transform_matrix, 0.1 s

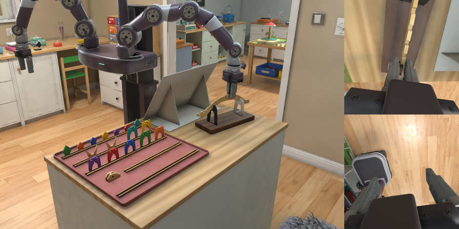R 321 -432 199, 0 0 -100, 0 -100 0, 94. L -229 602 145, 0 0 -100, -20 -98 0, 14. Base. Camera 1031 1374 650, -67 -63 -39, -68 73 0
right matrix: 1.000 0.000 0.000 0.321 0.000 -1.000 0.000 -0.432 0.000 0.000 -1.000 0.199; gripper: 0.094
left matrix: 0.979 -0.203 -0.003 -0.229 -0.203 -0.979 -0.003 0.602 -0.002 0.004 -1.000 0.145; gripper: 0.014
base: 0.000 0.000 0.000

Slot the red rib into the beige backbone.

left matrix: 0.979 -0.203 -0.003 -0.225 -0.203 -0.979 -0.003 0.601 -0.002 0.004 -1.000 0.166
